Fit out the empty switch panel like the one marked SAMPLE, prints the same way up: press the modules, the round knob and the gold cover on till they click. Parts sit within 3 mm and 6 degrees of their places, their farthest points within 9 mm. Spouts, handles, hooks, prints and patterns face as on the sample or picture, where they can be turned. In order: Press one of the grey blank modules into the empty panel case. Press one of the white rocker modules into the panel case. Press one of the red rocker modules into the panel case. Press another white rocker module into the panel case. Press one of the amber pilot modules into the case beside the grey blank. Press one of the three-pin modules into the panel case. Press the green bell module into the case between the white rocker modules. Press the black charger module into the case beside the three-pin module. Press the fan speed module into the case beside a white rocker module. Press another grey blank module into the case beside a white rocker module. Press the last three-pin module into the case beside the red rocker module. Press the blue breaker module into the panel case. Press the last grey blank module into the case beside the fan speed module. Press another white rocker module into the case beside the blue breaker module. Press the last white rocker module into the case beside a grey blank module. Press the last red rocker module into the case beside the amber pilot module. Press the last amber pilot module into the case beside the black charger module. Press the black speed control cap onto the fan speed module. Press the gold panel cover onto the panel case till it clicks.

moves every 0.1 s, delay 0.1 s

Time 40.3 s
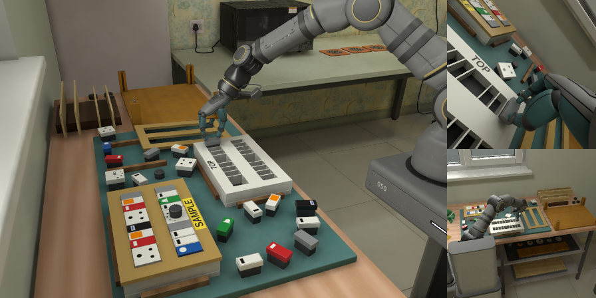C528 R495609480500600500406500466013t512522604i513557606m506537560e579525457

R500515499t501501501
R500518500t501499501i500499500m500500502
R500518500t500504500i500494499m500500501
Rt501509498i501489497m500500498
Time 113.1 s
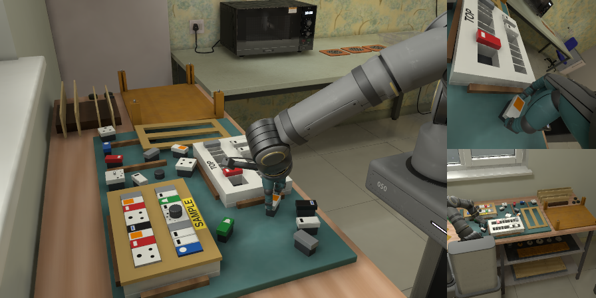C528 R530617419500600500542500591024t513514604i512564605m505537559e587528386

R499483502500498500500
R498472504500495500500m500500497
R494465511500490500500
R488462521500486500500
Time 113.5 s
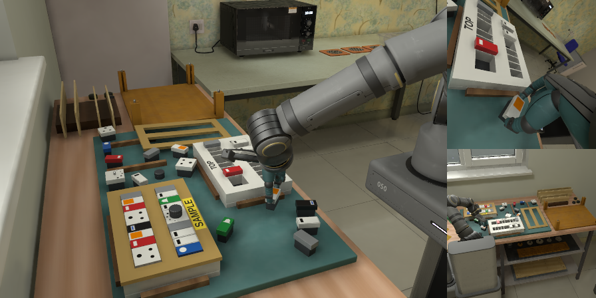C528 R529610420500600500538500593024t513514604i513564605m505537556e590524388

R481468533500482500500m500500498
R476478543500479500500
R474488547500476500500
R474495548500475500500m500501499
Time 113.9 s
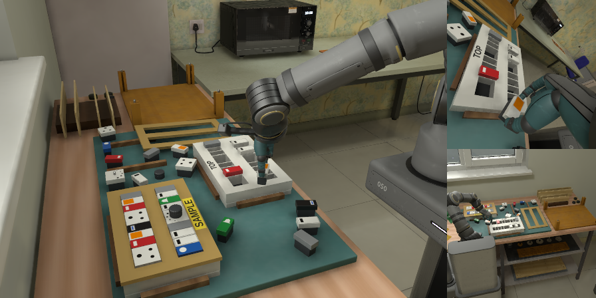C528 R521601433500600500513500599024t513514604i513564605m505537554e590520393

R475498544500474500500
R477500541500474500500
R479500537500473500500
R481500534500473501500
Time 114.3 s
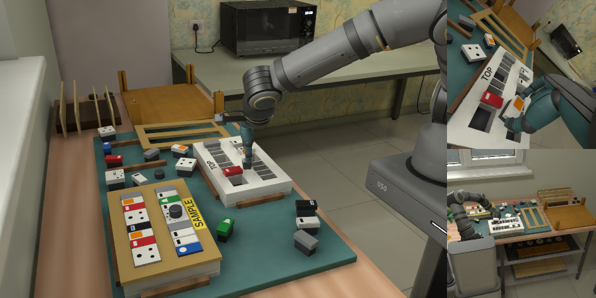C528 R515601445501600500488501599025t513514604i513564605m505538553e587518400

R482500531500473501500
R484500528500473501500
R486499526500474500500
R487499523500473500500
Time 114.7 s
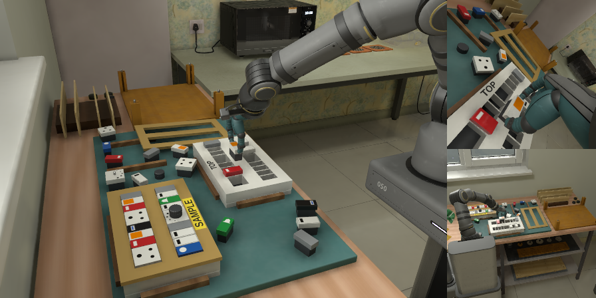C528 R509601454500600500459501591025t513514604i513564605m505538553e586515407

R488499522500474501500
R488500520500473501500
R489500519500473501500
R490500518500473500500
